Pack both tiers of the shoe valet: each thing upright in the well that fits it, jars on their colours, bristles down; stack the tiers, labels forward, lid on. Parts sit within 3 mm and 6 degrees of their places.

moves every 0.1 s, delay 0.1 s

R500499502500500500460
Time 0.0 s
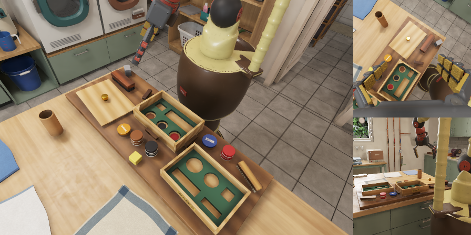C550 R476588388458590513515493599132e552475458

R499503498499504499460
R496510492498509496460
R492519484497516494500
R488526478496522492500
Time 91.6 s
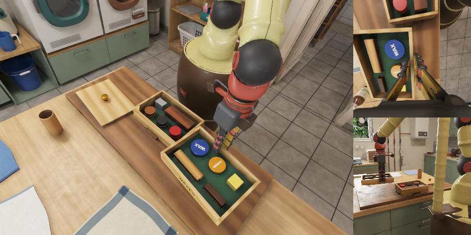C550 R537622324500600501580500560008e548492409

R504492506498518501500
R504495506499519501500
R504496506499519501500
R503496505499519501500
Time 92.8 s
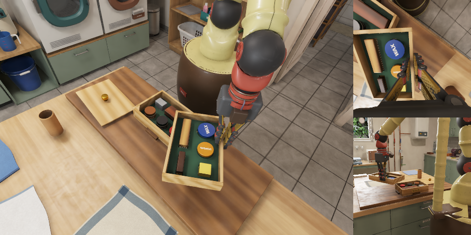C550 R539620328499600501598501480008e549490413

R494496502500519501500
R493496502500519501500
R492497502500519501500
R492497502500520502500
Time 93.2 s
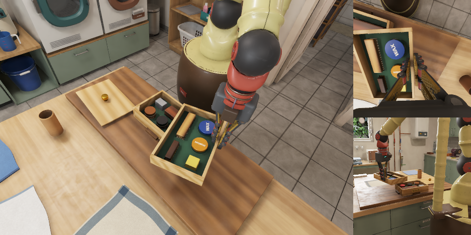C550 R536620328499600501589501454008e549490413

R491497503500520502500
R490496503500519502500
R489497504500519502500
R488497504500519502500
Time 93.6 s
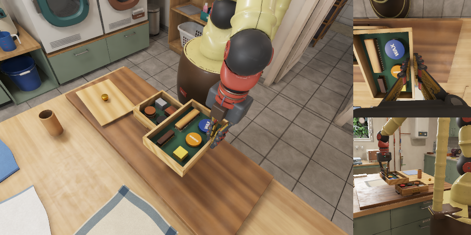C550 R532620328499600501572502430008e547490413

R488497504501519501500
R487496505501520501500
R486496505501520501500
R485497506501519502500
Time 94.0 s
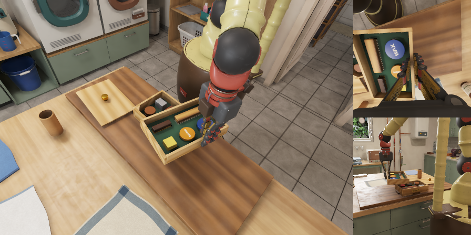C550 R526620329499600502548502412008e545490413

R484497507501519502500
R484497508501519501500
R484496508501519501500
R482496509501520501500
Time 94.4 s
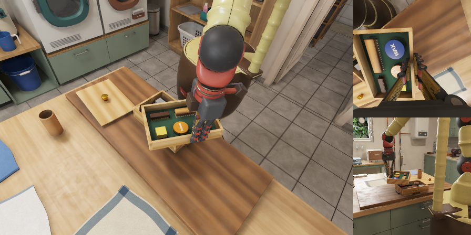C550 R520620331500600503522503402008e543490413

R482496510501520501500
R482497511501519501500
R482497512502519501500
R481497513502520501500
